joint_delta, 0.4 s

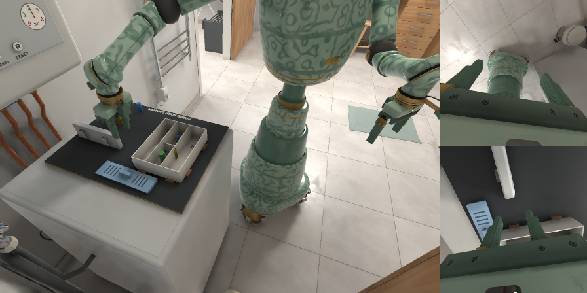R joints 123 131 -126 72 93 -87 115, 22 -738 111, -8 -8 -99, -67 74 -1, 44. L joints 28 -7 -35 85 65 -141 93, 411 17 110, 0 0 -100, 0 -100 0, 110. Torso joints 485. Base. Camera 671 -696 608, -63 31 -71, 44 90 0

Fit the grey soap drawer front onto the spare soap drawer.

R553459502271466555310500 L500499501500501498501500 B500500500
